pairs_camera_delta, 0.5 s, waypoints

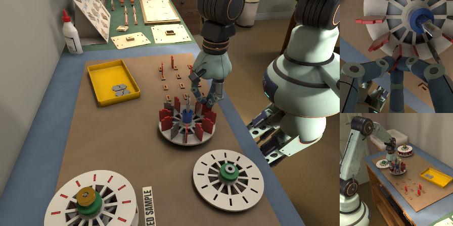R 105 -34 627, 0 77 64, -42 -58 70, 0, tips 0 -10 146, 6 4 146, -5 4 146. Base. Camera 487, 0 -75 -66

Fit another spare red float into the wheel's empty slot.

position x=+0 y=+6 z=+7 rotation rx=-0.7 ry=-0.4 rz=-0.2 grip=-1 thumb thumb_x=+0 thumb_y=+14 thumb_z=-7 index index_x=-11 index_y=-12 index_z=-9 middle middle_x=+14 middle_y=-11 middle_z=-11
